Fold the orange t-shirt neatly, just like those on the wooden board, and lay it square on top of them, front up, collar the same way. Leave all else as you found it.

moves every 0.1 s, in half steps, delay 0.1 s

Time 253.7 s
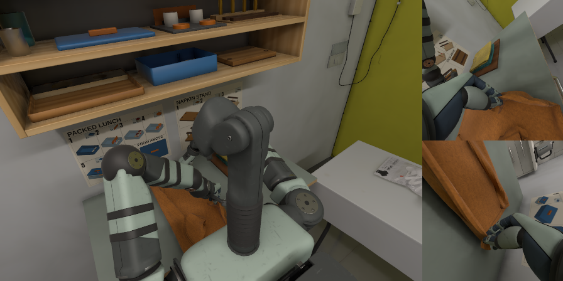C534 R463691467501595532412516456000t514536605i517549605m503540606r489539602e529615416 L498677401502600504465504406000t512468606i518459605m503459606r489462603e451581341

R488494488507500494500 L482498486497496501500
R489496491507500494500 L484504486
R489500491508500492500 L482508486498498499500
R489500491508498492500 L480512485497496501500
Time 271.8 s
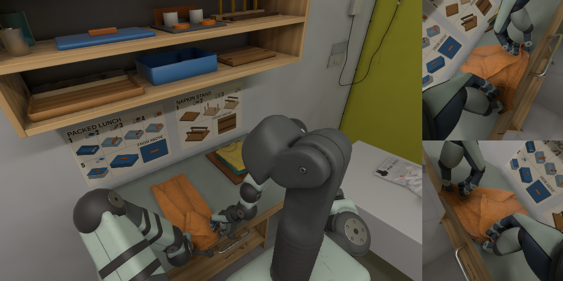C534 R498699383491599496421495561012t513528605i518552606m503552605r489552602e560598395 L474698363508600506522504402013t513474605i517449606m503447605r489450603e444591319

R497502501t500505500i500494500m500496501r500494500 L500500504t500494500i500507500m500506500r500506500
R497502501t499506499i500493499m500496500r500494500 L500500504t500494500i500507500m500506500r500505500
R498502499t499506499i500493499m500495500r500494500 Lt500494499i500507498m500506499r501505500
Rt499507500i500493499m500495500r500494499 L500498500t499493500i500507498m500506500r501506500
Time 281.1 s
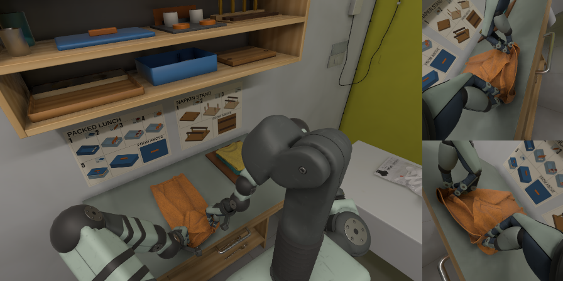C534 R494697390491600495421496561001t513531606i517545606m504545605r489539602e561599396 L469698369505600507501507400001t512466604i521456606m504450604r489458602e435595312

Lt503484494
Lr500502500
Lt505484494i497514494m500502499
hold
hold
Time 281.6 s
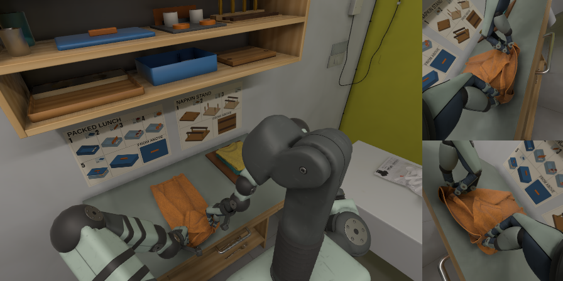C534 R494697390491600495421496561001t513531606i517545606m504545605r489539602e561599396 L469698369505600507501507400000t508464604i517455606m504451604r489460602e435595312

hold
R504496495 L502496495500498500500
R507494490 L504492491
R512490483 L507486488500496500500
R513484480 L510480487501494498500
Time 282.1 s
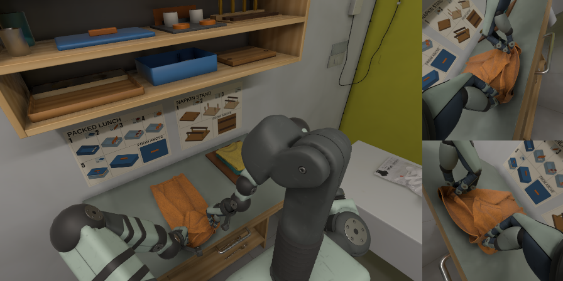C534 R494697390491600495421496561001t513531606i517544606m504545605r489539602e562598395 L469698368505600507501507400000t507464604i516455606m503451604r489460602e436594312

R512478481 L510476487501492498500e507482490
R510476487502500501500 L507470490499492497500
R504474495 L503468497499492497500
R500472500 L499468502500494500500
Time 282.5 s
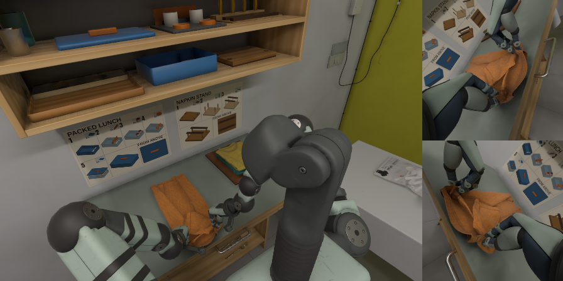C534 R497692386491599496421495561001t513531606i517544606m504545605r489539602e563594393 L471693366507600507507507400000t507464604i516455606m503451604r489460602e438589309

R497468507 L498468505500496500500
R495468511500502500500e518488495 L496468509500496500500
R494468513 L494466513500496500500
R493466512 L494468515500496500500
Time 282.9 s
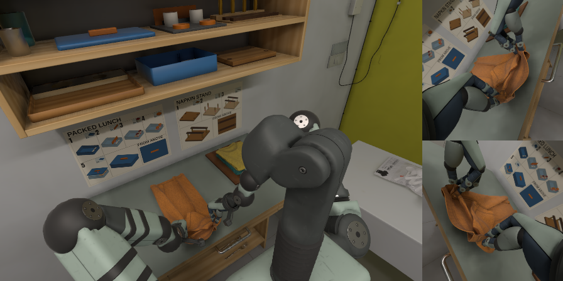C534 R496686388491599496421495561001t513531606i517544606m504545605r489539602e566590391 L470686367507600507511506401000t507464604i516455606m503451604r489460602e441584306

R493468512 L492468514500494500500
R492470514500502500500 L493470512500494500500
R492470514 L492470514502494501500
R491470516502502501500 L491472516
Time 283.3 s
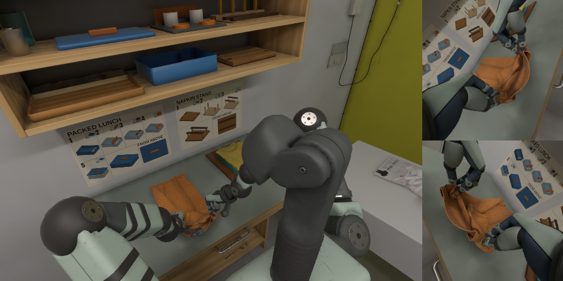C534 R494679391491599496422495562001t513531606i517544606m504545605r489539602e569587389 L468679371506600507515506401000t507464603i516455606m503451604r489460602e444579303

R491474516 L491472516500496500500
R491474516 L491472516500494500500
R491476516502500501500 L491476516
R494482515502502501500 L492482514500496500500
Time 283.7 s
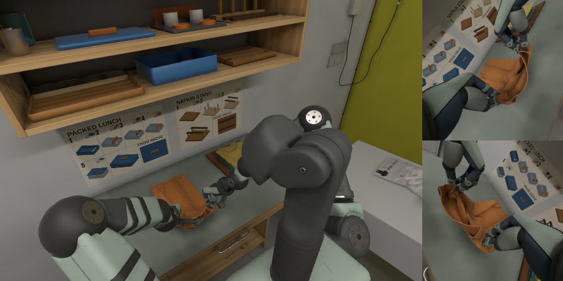C534 R492673395490599497422494563001t513531606i517544606m504545605r489539602e571584387 L466673374506599508519507402000t507464603i516455606m503451604r489460602e446577301

R495486511 L494486508
R495490507 L496490505
L499494502
R501498498
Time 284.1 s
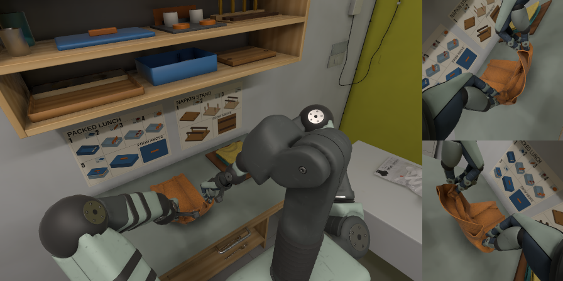C534 R490670398490599497423494563001t513531606i517544606m504545605r489539602e572584386 L464670377506600508521506402000t507464603i516455606m503451604r489460602e447576300

hold
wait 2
B501500500
B508500500
B520499500
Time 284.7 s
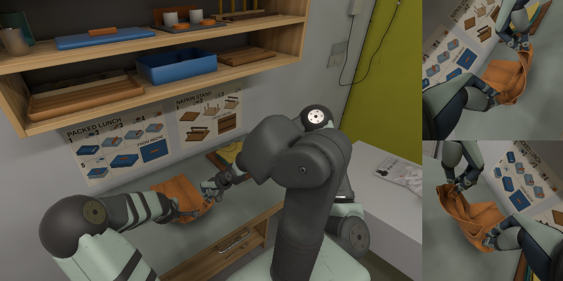C534 R490670398490599498423494563001t513531606i517544606m504545605r489539602e572584386 L464670377506600508521507402000t507464603i516455606m503451604r489460602e447576300

L497502503500498500500 B531498500
B538498500
B538499500
B531499500
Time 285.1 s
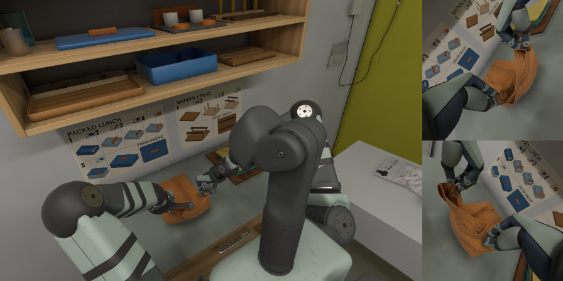C534 R484670409490599497423494563001t513531606i517544606m504545605r489539602e565584397 L458670388506599508522507403000t507464603i516455606m503451604r489460602e441576311

B518499500
hold
hold
L504496495
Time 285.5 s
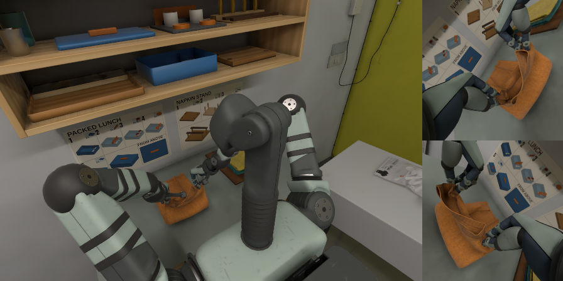C534 R479670417490599497423494563001t513531606i517544606m504545605r489539602e561583405 L453670396506600508522506403000t507464603i516455606m503451604r489460602e437576318

hold
hold
hold
hold
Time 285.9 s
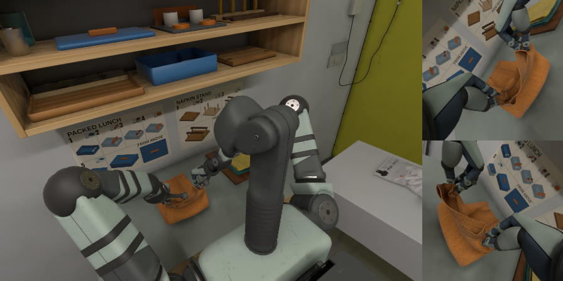C534 R480670416490599497423494563001t513531606i517544606m504545605r489539602e561584405 L454670396506599508522507403000t507464603i516455606m503451604r489460602e437576319

hold
hold
hold
hold
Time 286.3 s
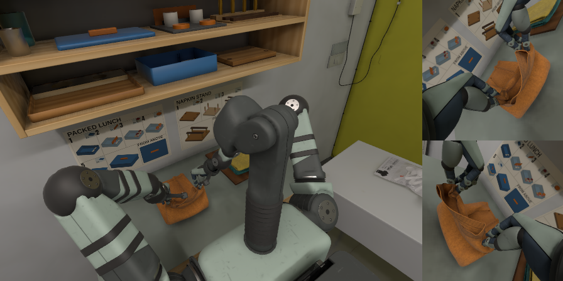C534 R480670416490599498423494563001t513531606i517544606m504545605r489539602e561584405 L454669395506599508522507403000t507464603i516455606m503451604r489460602e437576319

hold
hold
hold
hold
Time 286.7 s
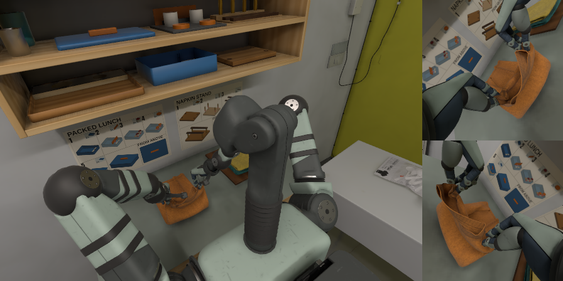C534 R480670416490599497423494563001t513531606i517544606m504545605r489539602e561584405 L454670396506599508522507403000t507464603i516455606m503451604r489460602e437576319

hold
hold
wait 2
R498490504 L498490505500498500500
R495480511498502499500 L493482512499496497500
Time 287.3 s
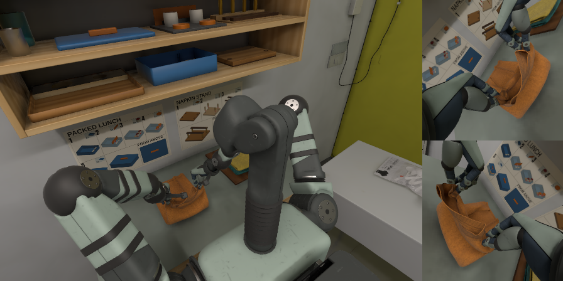C534 R480670416490599497423494563001t513531606i517544606m504545605r489539602e561584405 L454669396506599508522507403000t507464603i516455606m503451604r489460602e437576319

R490472522496504500500 L486474522499496497500
R485470529496506500500 L481470529497494497500
R483476534496506500500 L478476536498492495500
R481488538496506500500 L477488538498492495500
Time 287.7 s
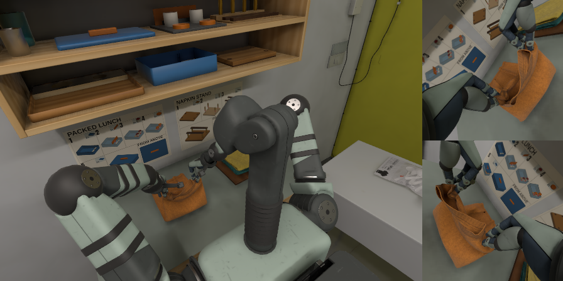C534 R477664422490599495425496566001t513531606i517544606m504545605r489539602e562583404 L450664402508599507526504404000t507464603i516455606m503451604r489460602e438575319

R479504539496506498500 L476502540497494497500
R479518539498504499500 L473516541499496497500
R480528537497504501500 L474526539499496497500
R479532539497504501500 L476532540499494497500
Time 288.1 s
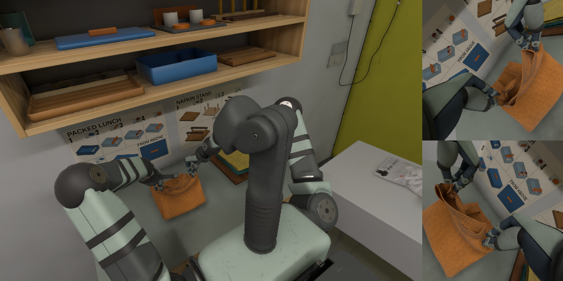C534 R473666431490599492428498569001t513531606i517544606m504545605r489539602e557586406 L445666411511599506530502405000t507464603i516455606m503451604r489460602e437579325

R479534539498504499500 L476536540500494500500
R480536537498504499500 L477536538500496500500
R480534535 L478534536499496497500
R480532535498502499500 L476532535499496497500
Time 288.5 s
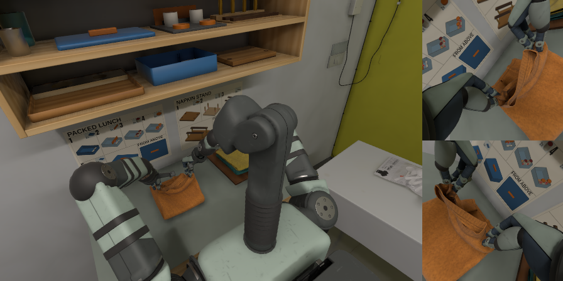C534 R468674440491599490430500571001t513531606i517544606m504545605r489539602e550592410 L439674420513599505534500406000t507464603i516455606m503451604r489460602e436586334

R480532535498504499500 L476532535
R480532535 L478534536498498499500
R480532535500502500500 L478534536498498499500
R481532533498502499500 L478532536500498500500
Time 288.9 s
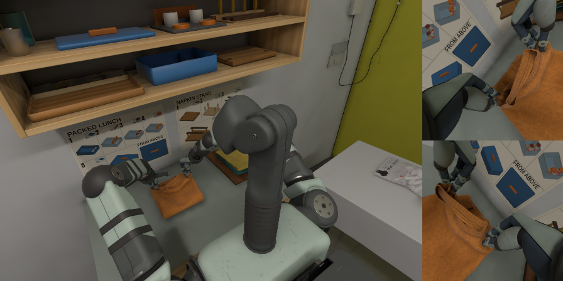C534 R463682448491599489431502572001t513531606i517544606m504545605r489539602e544599412 L434682429514599503536498407000t507464603i516455606m503451604r489460602e436595342

R483532530498502499500 L479532532500498500500
R484528528 L482530527498498499500
R487520520500502500500 L487522520
R493514512 L493514512500498500500
